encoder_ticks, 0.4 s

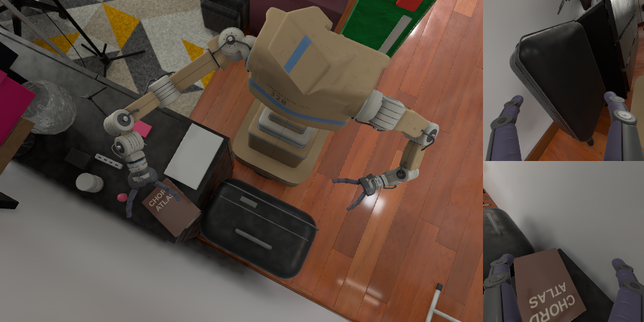R joints 82 33 -22 52 -76 -13 128, 668 -278 869, 64 58 -51, 72 -68 13, 126, tips 0 -85 140, 0 85 140. L joints -28 45 6 75 -41 58 66, 262 370 560, 70 -71 -12, -68 -60 -43, 126, tips 0 75 146, 0 -74 147. Torso joints 267. Camera 569 20 1858, -18 -10 -98, -45 89 -1
2976,2427,1796,2644,1182,1905,3499,126,0,-85,140,0,85,140,1726,2555,2116,2902,1579,2712,2803,126,0,75,146,0,-74,147,267

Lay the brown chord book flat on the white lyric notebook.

3131,2394,1655,2377,1126,2005,3356,126,0,-85,140,0,85,140,1727,2555,2115,2901,1579,2712,2803,126,0,75,146,0,-74,147,267
